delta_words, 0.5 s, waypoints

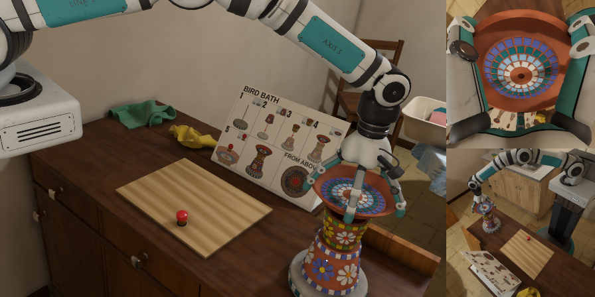R 326 505 726, 0 100 1, -77 0 64, 158, tips 0 -100 140, 97 -31 138, 60 82 138, -59 81 139, -95 -31 140. Base. Camera 1591, 4 50 87, 100 -8 0

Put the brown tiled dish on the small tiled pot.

R left 2 down 8 tipaway 0t501520508i474510510m482473511r518475510l523507509 B500500500
